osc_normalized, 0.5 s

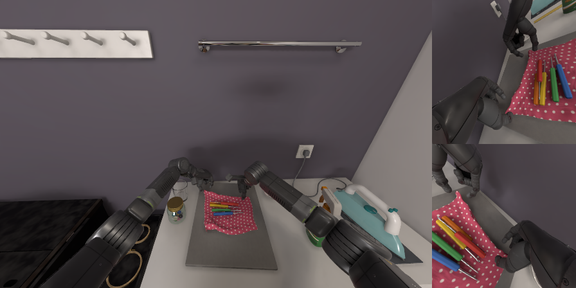R 634 -102 276, -6 -1 -100, 98 16 -6, 19, tips 15 23 124, 15 71 125, 7 43 74, -10 40 66, -21 39 59. L 668 77 275, 7 -8 -99, -60 79 -10, 19, tips 15 -23 124, 16 -70 125, 7 -44 74, -10 -41 66, -22 -39 59. Base. Camera 96 4 821, 89 4 -45, 4 -100 0

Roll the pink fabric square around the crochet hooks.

[-0.399, -0.102, 0.075, -0.001, 0.034, 0.149, 0.62, 0.000, 0.000, 0.000, 0.000, 0.000, 0.000, 0.000, 0.000, 0.000, 0.000, 0.000, 0.000, 0.000, 0.000, 0.000, -0.425, -0.045, 0.076, 0.051, 0.035, -0.021, 0.60, 0.000, 0.000, 0.000, 0.000, 0.000, 0.000, 0.000, 0.000, 0.000, 0.000, 0.000, 0.000, 0.000, 0.000, 0.000, 0.000, 0.000, 0.000]
